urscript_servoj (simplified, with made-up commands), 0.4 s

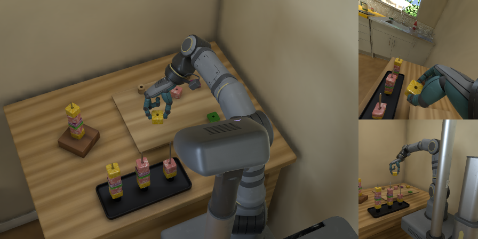R joints 24 7 21 95 39 86 -70, 397 96 234, -34 13 -93, 36 93 0, 17, tips 13 19 104, 12 59 105, 6 38 53. Torso joints 455. Base. Camera -440 434 1368, 56 -27 -79, -41 -91 2
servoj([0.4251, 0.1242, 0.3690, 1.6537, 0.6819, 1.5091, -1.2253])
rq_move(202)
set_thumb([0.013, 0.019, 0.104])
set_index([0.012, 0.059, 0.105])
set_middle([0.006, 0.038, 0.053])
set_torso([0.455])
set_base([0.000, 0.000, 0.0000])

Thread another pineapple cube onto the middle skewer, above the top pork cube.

servoj([0.2947, 0.0514, 0.4895, 1.7470, 0.6808, 1.5701, -1.3114])
rq_move(250)
set_thumb([0.013, 0.026, 0.103])
set_index([0.013, 0.051, 0.104])
set_middle([0.006, 0.037, 0.053])
